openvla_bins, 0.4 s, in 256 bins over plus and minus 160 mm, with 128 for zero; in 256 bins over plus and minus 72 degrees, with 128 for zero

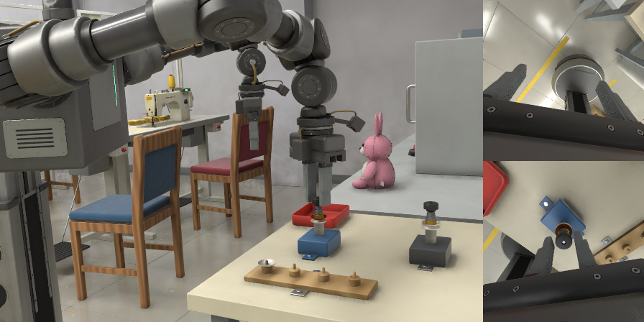R 144 68 1014, 5 98 17, 50 12 -86, 32. L 35 -50 1428, 5 98 17, -3 17 -98, 110. Camera 351, -5 -98 -17

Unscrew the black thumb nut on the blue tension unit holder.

128 127 128 128 128 128 0 128 128 128 128 128 128 255
